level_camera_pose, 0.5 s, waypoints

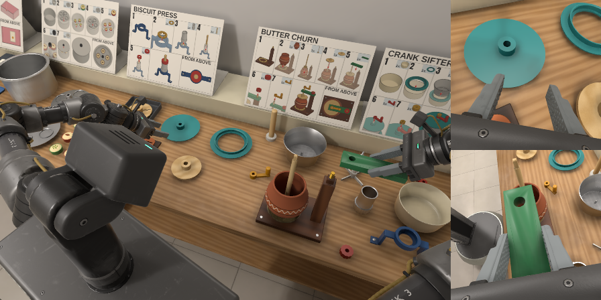R 360 609 501, -67 69 27, 37 0 93, 41. L -255 848 879, 59 70 41, 56 1 -83, 56. Camera 931, -1 74 67, 100 1 0
R590652375433569527537500593041 L436712470559570541556501417056

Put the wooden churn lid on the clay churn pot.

R590652375433569527537500593031 L453715438569570517524500403056
